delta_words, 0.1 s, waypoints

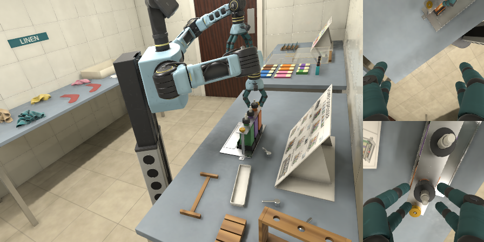R 291 518 1077, 0 100 0, -98 0 19, 43, tips 19 -29 131, 19 29 131, -19 29 131, -19 -29 131. L 274 285 1294, 0 100 0, -93 0 -37, 112, tips 19 66 131, 19 -67 131, -19 -66 131, -19 66 131. Base. Camera 686, -8 46 89, 99 17 0

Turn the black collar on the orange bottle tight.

R left 6 down 1 near 4 ccw 39 close 1t500499500i500500500m500500500r500501500 L right 0 tipaway 0 close 1t500500500i500500500m500500500r500499500 B500500500
